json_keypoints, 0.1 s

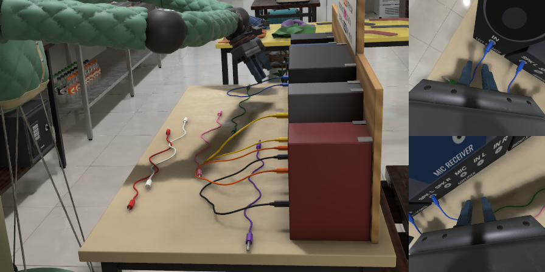R 818 316 110, 47 -17 -87, -35 -94 0, 23. L 830 544 95, 48 16 -86, 32 -95 0, 23. Base. Camera 946 -1604 567, -16 93 -32, 99 15 -7
{"right": {"points": [761.4, 336.4, 213.4, 825.4, 336.2, 109.6, 810.6, 296.0, 109.4]}, "left": {"points": [772.7, 524.9, 198.3, 836.9, 523.9, 94.7, 823.1, 564.5, 94.6]}, "base": [0.0, 0.0, 0.000]}

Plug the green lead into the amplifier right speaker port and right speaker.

{"right": {"points": [757.4, 314.2, 209.6, 820.6, 303.8, 105.9, 799.6, 266.4, 105.7]}, "left": {"points": [762.1, 519.2, 198.3, 825.6, 528.7, 94.6, 805.2, 566.4, 94.5]}, "base": [0.1, 0.0, 0.000]}
